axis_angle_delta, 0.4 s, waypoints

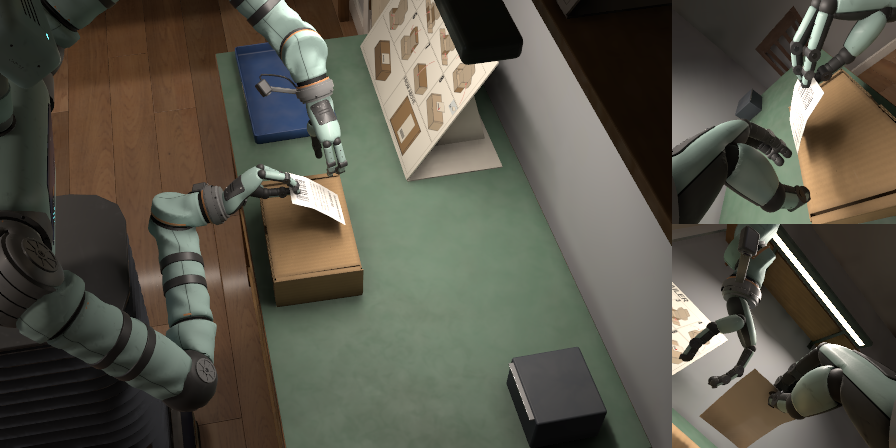R 483 0 967, 91 -1 -41, 41 0 91, 0, tips 12 35 104, 17 43 105, 3 44 105. L 554 78 940, 1 -2 -100, -32 95 -2, 37, tips 13 -15 105, 18 -64 105, 3 -64 105. Base. Camera 363 -1068 2095, 12 65 -75, 98 -19 -1

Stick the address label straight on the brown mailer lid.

right position: -0.2 -1.2 -1.5; thumb: 0.1 1.1 -0.5; index: -0.1 -0.9 -0.4; middle: 0.0 -0.4 -0.2
left position: 0.0 -0.2 0.0; gripper: 3.7; thumb: 0.0 0.0 0.0; index: 0.0 0.0 0.0; middle: 0.0 0.0 0.0
base: 0.0 0.0 0.0
